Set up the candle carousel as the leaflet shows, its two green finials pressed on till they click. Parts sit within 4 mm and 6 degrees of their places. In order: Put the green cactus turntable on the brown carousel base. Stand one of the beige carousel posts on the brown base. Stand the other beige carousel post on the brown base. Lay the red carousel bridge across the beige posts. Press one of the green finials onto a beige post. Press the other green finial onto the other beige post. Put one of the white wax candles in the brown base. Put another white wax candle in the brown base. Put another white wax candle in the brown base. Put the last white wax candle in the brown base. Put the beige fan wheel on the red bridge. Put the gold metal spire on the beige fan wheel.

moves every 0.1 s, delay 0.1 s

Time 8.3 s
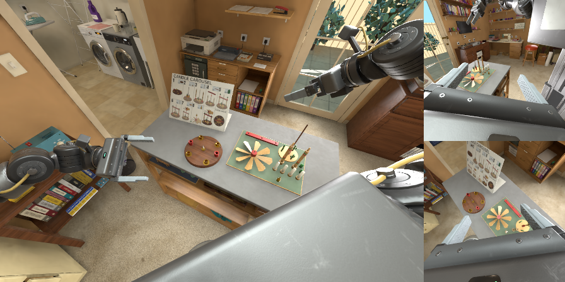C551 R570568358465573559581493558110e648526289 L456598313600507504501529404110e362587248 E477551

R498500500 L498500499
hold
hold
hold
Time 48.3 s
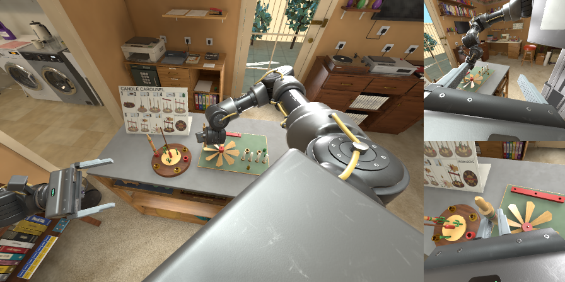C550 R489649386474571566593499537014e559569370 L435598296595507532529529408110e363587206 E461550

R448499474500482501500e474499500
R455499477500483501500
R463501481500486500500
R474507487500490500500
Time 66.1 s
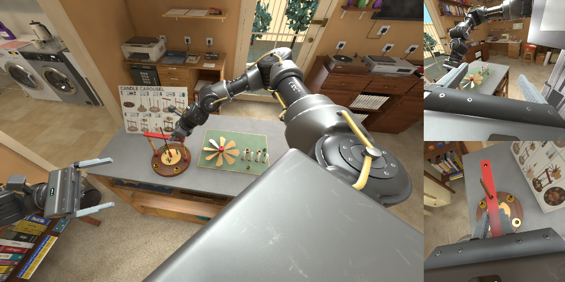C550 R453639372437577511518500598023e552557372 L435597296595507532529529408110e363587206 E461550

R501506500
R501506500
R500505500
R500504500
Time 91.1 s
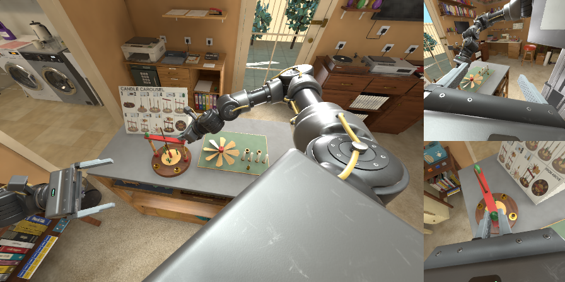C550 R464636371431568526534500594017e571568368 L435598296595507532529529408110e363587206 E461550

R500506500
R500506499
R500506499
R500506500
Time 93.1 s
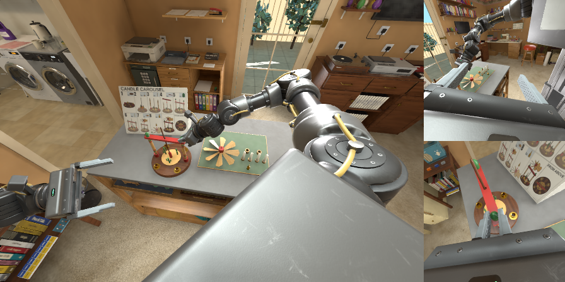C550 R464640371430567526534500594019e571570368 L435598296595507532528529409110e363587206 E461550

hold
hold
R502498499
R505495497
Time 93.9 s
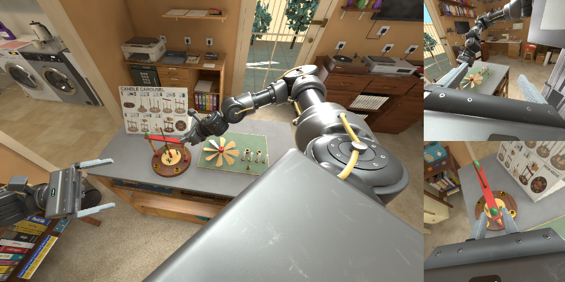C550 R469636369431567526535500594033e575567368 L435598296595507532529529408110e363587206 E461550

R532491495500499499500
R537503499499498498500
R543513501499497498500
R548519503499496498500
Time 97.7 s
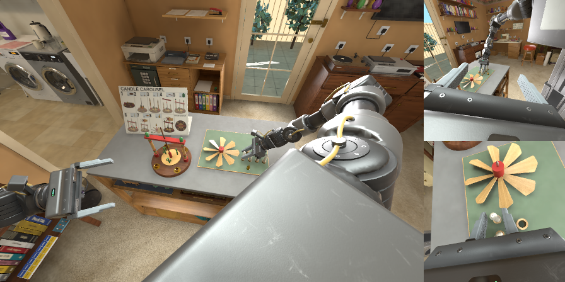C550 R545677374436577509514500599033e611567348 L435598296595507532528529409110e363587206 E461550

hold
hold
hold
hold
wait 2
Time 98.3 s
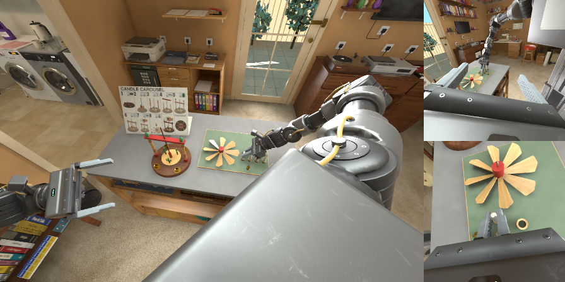C550 R545677374436577509514501599012e611567348 L435598296595507532529529409110e363587206 E461550

R500495500
R500489500501500499500
R500482500
R497479500
R491480501500499500500
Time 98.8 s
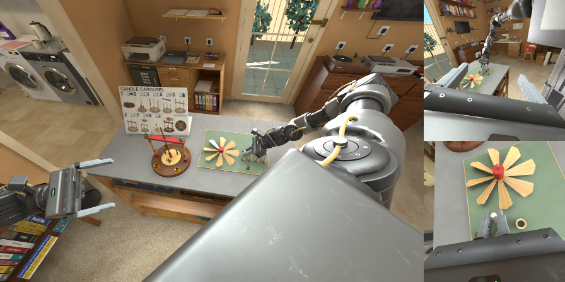C550 R545672374437577510515499599012e615563346 L435598296595507532528529408110e363587206 E461550

R481482503500498501500
R468484505500497500500
R457484507500497500500
R450484508500496500500
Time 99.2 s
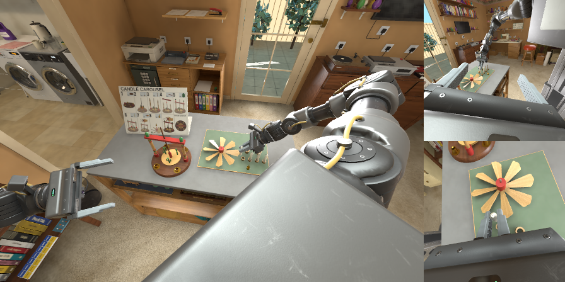C550 R538665376436577508512499599012e614562347 L435598296595507532528529409110e363587206 E461550

R448484509500496500500
R447485509500496500500
R446486509500496500500
R446489509500496500500e462503524
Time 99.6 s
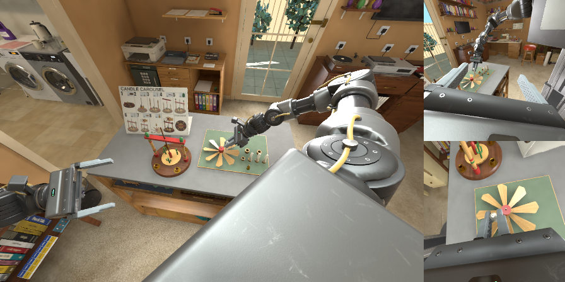C550 R515658379436577504506499600012e601565356 L435598296595507532529529409110e363587206 E461550

R446490509500496500500
R445491510500496500500
R445493509500496500500
R445495509500495500500
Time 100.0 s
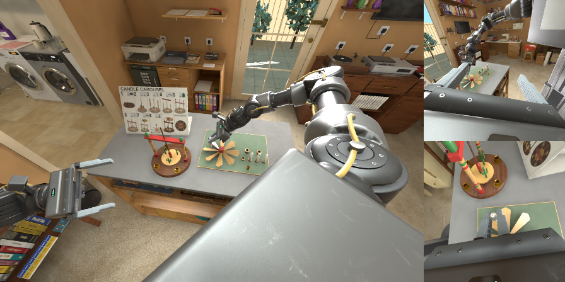C550 R492655383436577500500500600012e584567365 L435598296595507532529529408110e363587206 E461550

R446496509500496500500
R446498510500496500500
R446499510500496500500
R445500510501496500500
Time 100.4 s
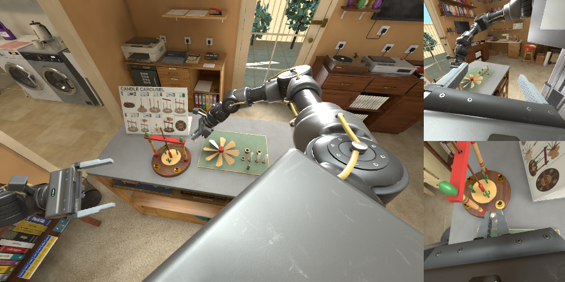C550 R473654386436577497495500600012e569568369 L435598296595507532529529408110e363587206 E461550

R445501510501496500500
R446503509500496500500
R447505509500496500500
R452508508501496500500
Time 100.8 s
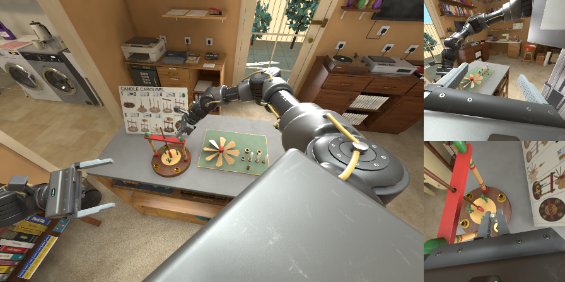C550 R448654390436577492488500599012e539572369 L435598296595507532529529408110e363587206 E461550

R459511507501497500500
R469515506501498500500
R478518505
R488521503500499500500
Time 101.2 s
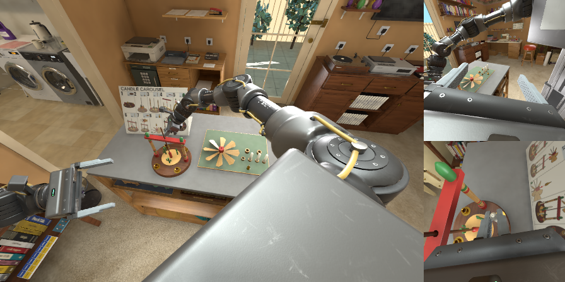C550 R434658393437577490484500599012e524576365 L435598296595507532529529408110e363587206 E461550

R495522501
R499518500
R500512500
R500505500
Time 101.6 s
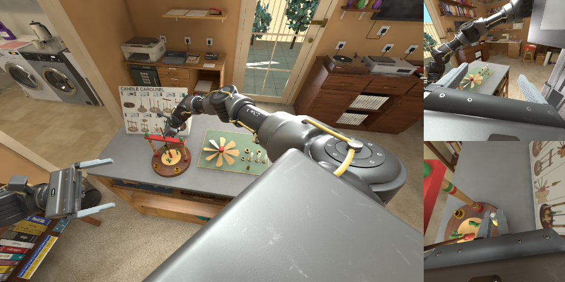C550 R430667393437577489483500598012e515583360 L435598296595507532529529408110e363587206 E461550

R501503500
hold
hold
hold
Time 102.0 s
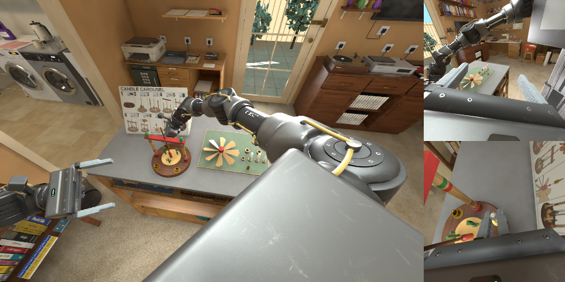C550 R430668393437577489483500598012e514583359 L435598296595507532529529408110e363587206 E461550

R500501500
R500503499
R499505499
R499505500
R500506500
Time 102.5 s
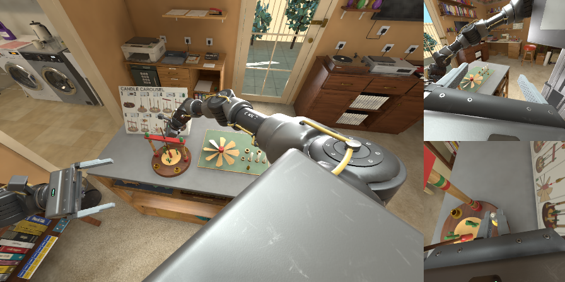C550 R430670393437577489483500598012e513585358 L435598296595507532529529408110e363587206 E461550

R501506500
R500506499
R500506500
R500506500
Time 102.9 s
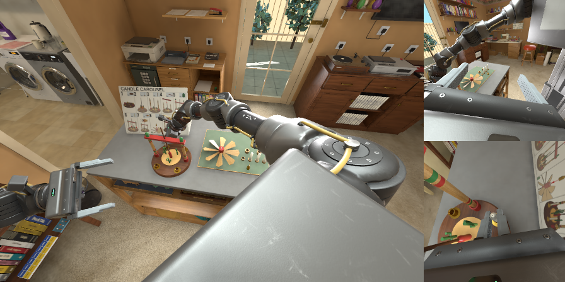C550 R430672393437577489483500598012e512586357 L435598296595507532529529408110e363587206 E461550

R500506500
R500504500
R501502500
hold
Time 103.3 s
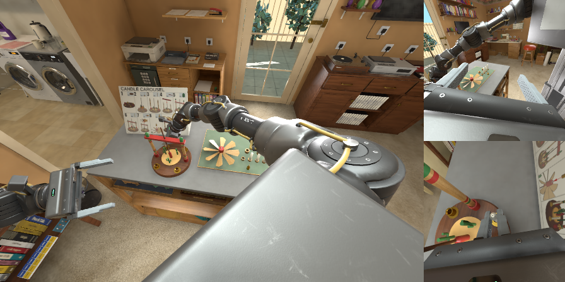C550 R430674393437577489483500598012e510588356 L435598296595507532529529409110e363587206 E461550

hold
R500501500500500500500
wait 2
R500500500500500500520
hold
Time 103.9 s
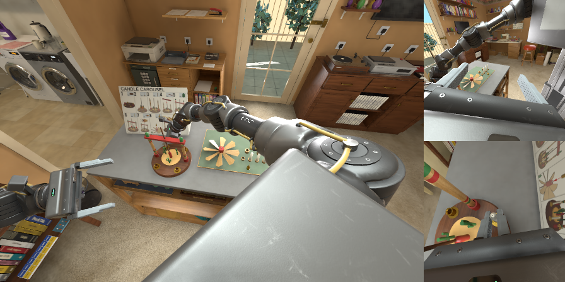C550 R430674394437577489483500598012e511588356 L435598296595507532529529409110e363587206 E461550

hold
hold
hold
R503496500
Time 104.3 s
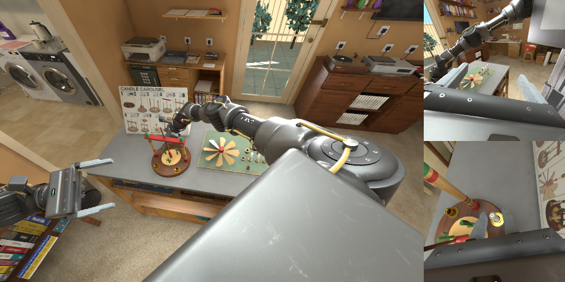C550 R430674393437577489483500598032e511588356 L435598296595507532529529408110e363587206 E461550

R507491501
R512485503
R517481503
R525478501500501500500
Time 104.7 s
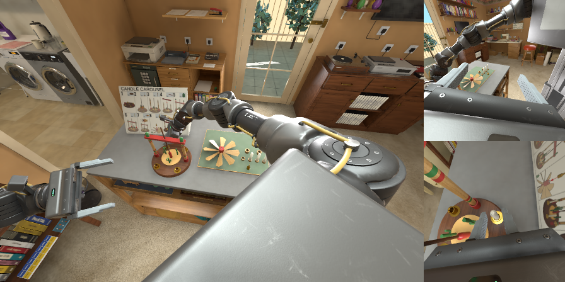C550 R433671394437577489483500599032e516585359 L435598296595507532529529409110e363587206 E461550

R532478499
R541485495499502500500
R548492492499503500500
R553497490500504500500
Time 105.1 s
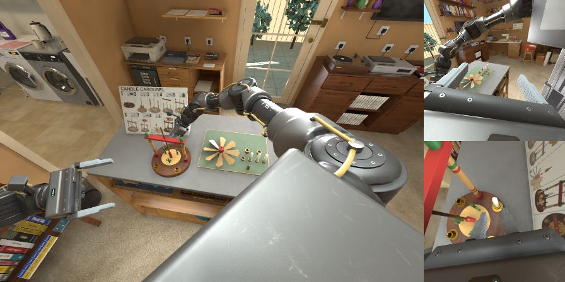C550 R447663393437577491486500599032e540577368 L435598296595507532529529409110e363587206 E461550

R556498489500504500500
R556498489499504500500e558490499
R556498489499504500500e555490496
R554498489500504500500e554490492
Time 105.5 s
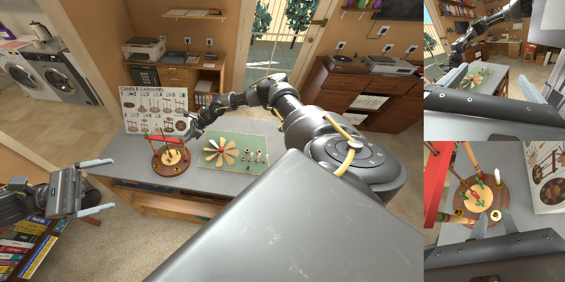C550 R470662389436577495492500600032e564573369 L435598296595507532528529408110e363587206 E461550

R555499488500504500500e553492489
R556498488500504500500e552491486
R556498489499504500500e550492483
R555498489499504501500e548489481
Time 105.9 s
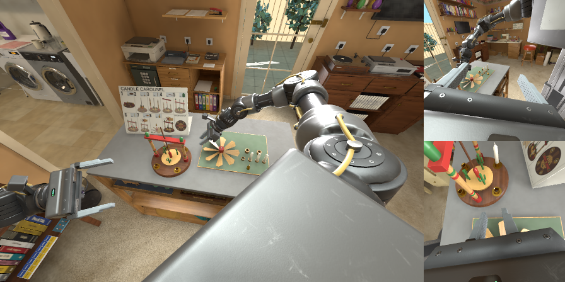C550 R489661385436577499497499600032e580571365 L435598296595507532529529408110e363587206 E461550

R556499489500504500500
R555498489500504500500
R555498489500504500500
R556498488500504500500
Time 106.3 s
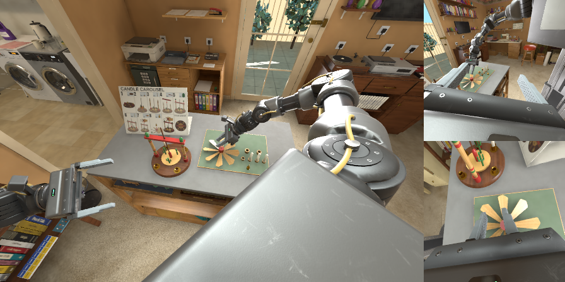C550 R511661381436577502503500600032e599566357 L435598296595507532528529408110e363587206 E461550

R556498489500505500500
R555498489499505500500
R554498489500504500500
R549499490500503500500
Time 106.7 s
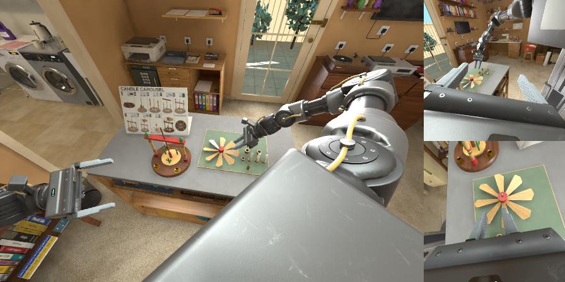C550 R537660376436577507511500599032e617559343 L435598296595507532528529408110e363587206 E461550

R542501491500503500500
R531506494
R520511496500502500500
R511513498
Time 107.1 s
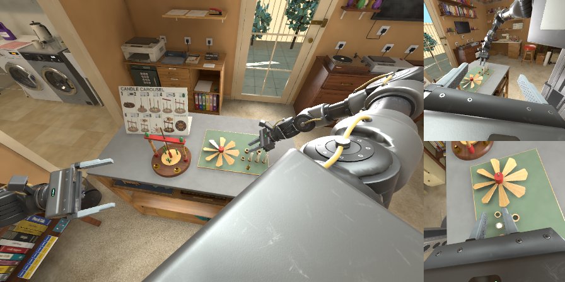C550 R552660374437577509514500599032e622556339 L435598296595507532528529409110e363587206 E461550

R505511499
R501506500
hold
hold
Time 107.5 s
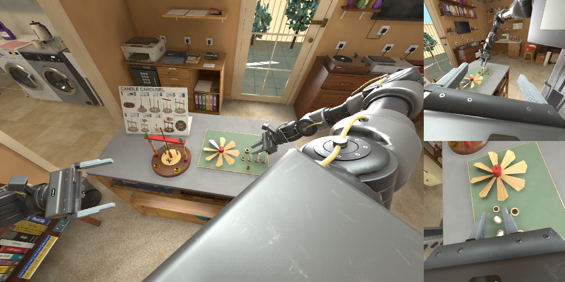C550 R555665373437577510515500599032e622557339 L435598296595507532529529408110e363587206 E461550

hold
R499505500
R499510500
R500517499499500501500
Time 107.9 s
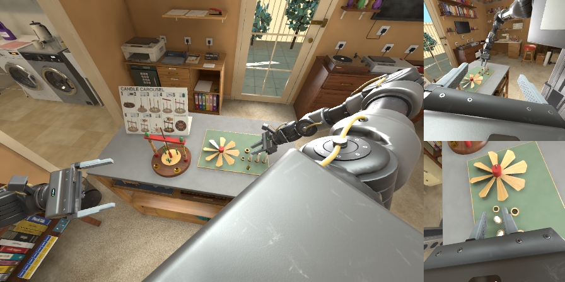C550 R555666373437577510515500599032e620559341 L435598296595507532529529409110e363587206 E461550

R500521500
R500521500
R500517500
R500512500
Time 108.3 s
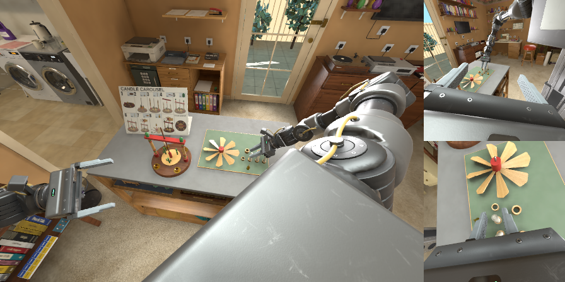C550 R554674373436576509515501599032e616563344 L435598296595507532529529408110e363587206 E461550

R500509499
hold
hold
R500500500
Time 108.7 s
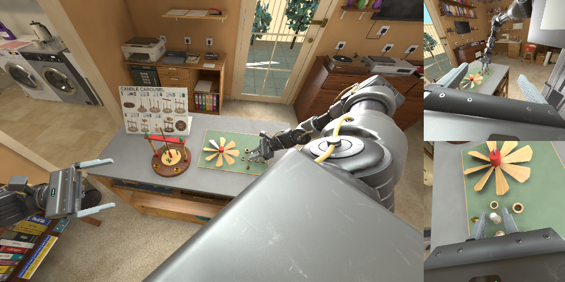C550 R555677373436576509515500599032e615565345 L435598296595507532529529409110e363587206 E461550

R500500500500500500477
hold
hold
hold
hold
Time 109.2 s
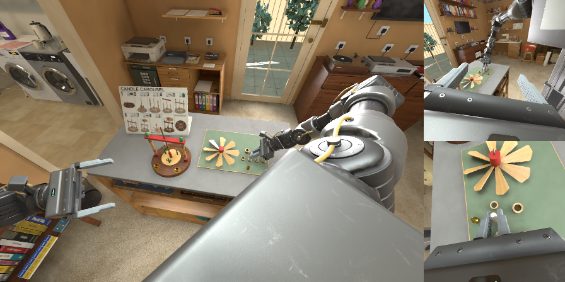C550 R555677373436576509515501599013e615565345 L435598296595507532528529408110e363587206 E461550

hold
R500500500500500500496
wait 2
R500494499501499499500
R500488499
R500482500
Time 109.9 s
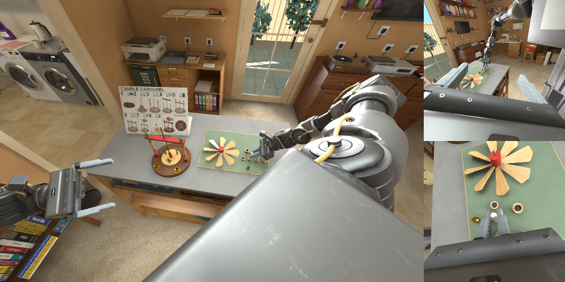C550 R555676373436577509514500599013e615565345 L435598296595507532528529408110e363587206 E461550

R498479501
R490482502500499500500
R479487503500498500500
R465492505500496500500
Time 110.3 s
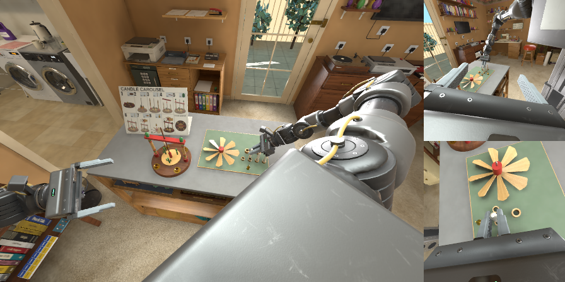C550 R551668374436577509513499599013e618560343 L435598296595507532528529409110e363587206 E461550

R454493508500495500500
R446494509500495500500
R444494509500495500500e472508524
R442495509500495500500
